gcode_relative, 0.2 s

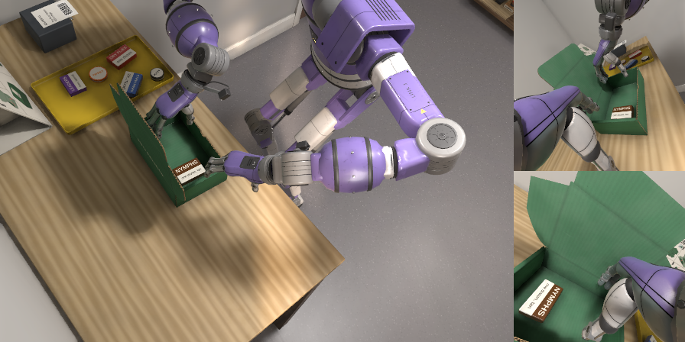R 500 78 119, 1 1 -100, 100 5 1, 75, tips 15 3 125, 21 93 126, 4 93 125, -13 92 122. L 431 291 153, 11 -13 -99, -65 74 -17, 96, tips 15 13 123, 21 -102 125, 4 -107 125, -13 -107 122. Base. Camera 758 766 1201, -32 -39 -87, -88 45 13

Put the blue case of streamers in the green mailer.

T1 G91 G1 X4.6 Y-49.0 Z0.7 A-0.2 B0.0 C-3.1 S71.0
T1 M100 (index) 0.0 -1.8 -0.1
T1 M100 (middle) 0.0 -1.0 0.0
T1 M100 (ring) 0.0 -1.9 0.0
